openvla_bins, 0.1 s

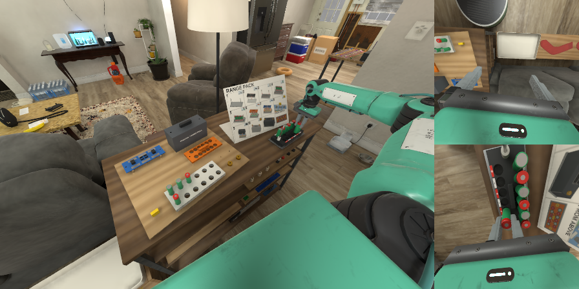R 454 -111 823, 0 71 71, -59 -57 57, 20. L -472 115 212, 0 71 71, -89 33 -33, 110. Base. Head -28 45. Camera 599, 0 -71 -71

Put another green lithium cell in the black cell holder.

128 130 129 128 128 128 23 128 128 128 128 128 128 255 128 128 128 128 128
